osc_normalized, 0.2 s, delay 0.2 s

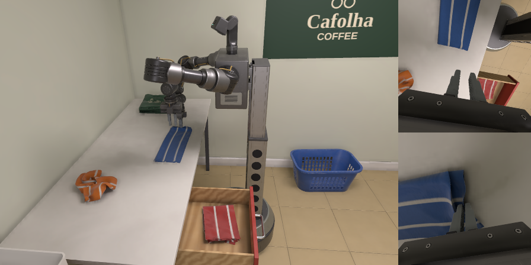R 429 -203 822, 1 9 -100, 0 -100 -9, 5. L 362 261 1071, -1 0 -100, -100 0 1, 20. Base. Camera -4 1602 1723, 14 -88 -46, -99 -14 -4

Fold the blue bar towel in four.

[-0.001, 0.035, 0.063, -0.019, 0.001, 0.000, 1.00, 0.000, 0.000, 0.000, 0.000, 0.000, 0.000, 0.64, 0.000, 0.000, 0.000]
